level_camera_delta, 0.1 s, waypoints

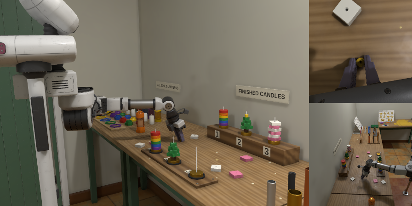R 130 466 1552, 31 93 21, 58 0 -82, 16. Base. Camera 483, -1 17 99, 100 3 0

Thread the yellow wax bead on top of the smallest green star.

R500494500500500500496 B500500500
